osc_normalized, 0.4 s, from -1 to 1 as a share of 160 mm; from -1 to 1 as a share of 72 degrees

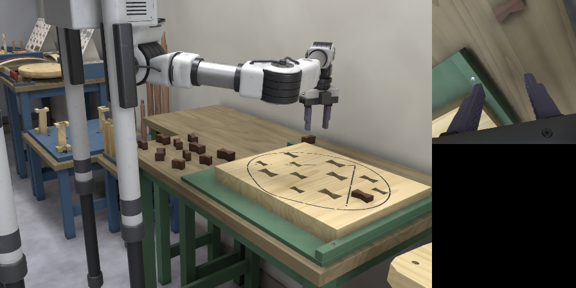R 765 -140 92, 0 -1 -100, 95 -31 0, 52. Base. Camera -272 -1023 485, 56 76 -33, 81 -59 0

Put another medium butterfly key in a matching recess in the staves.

[0.269, 0.386, -0.107, 0.005, 0.001, 0.171, 0.05, 0.000, 0.000, 0.000]
